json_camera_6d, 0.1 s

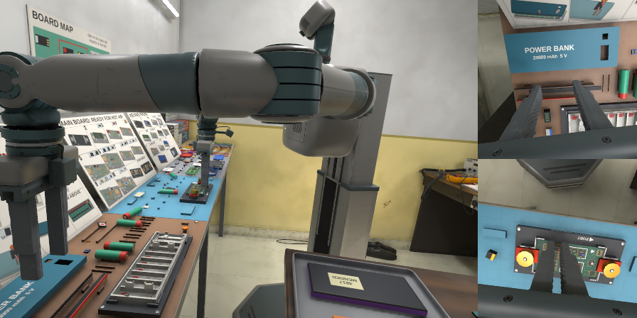R -130 89 1002, -7 97 22, -4 22 -98, 10. L -295 152 403, -7 97 21, -4 -22 98, 50. Base. Camera 352, 7 -97 -21
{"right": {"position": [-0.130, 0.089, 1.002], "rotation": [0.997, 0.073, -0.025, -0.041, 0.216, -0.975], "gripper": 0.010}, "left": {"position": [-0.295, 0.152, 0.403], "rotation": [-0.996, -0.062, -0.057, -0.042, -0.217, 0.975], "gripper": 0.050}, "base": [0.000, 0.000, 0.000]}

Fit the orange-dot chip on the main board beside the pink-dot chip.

{"right": {"position": [-0.130, 0.093, 1.003], "rotation": [0.997, 0.074, -0.025, -0.040, 0.216, -0.975], "gripper": 0.000}, "left": {"position": [-0.294, 0.152, 0.403], "rotation": [-0.996, -0.062, -0.057, -0.043, -0.217, 0.975], "gripper": 0.050}, "base": [0.000, 0.000, 0.000]}
